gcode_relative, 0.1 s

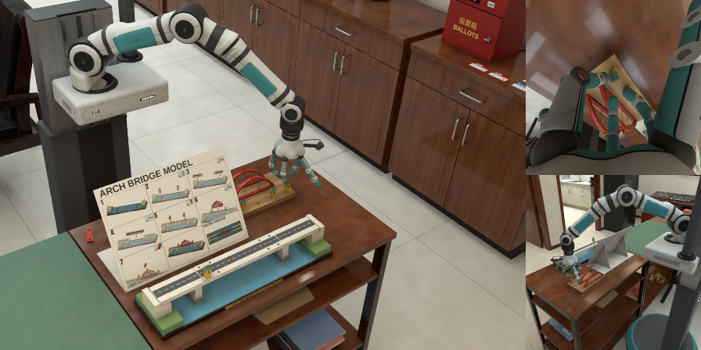R 550 438 92, 0 0 -100, 1 -100 0, 32, tips 0 -24 147, 113 -37 129, 14 19 147, -14 19 146, -113 -36 129. Base. Camera 1838 -692 1310, -64 51 -58, 59 80 5

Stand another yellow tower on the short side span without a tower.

G91 G1 X0.2 Y0.2 Z-5.3 A0.0 B0.0 C0.0 S31.6
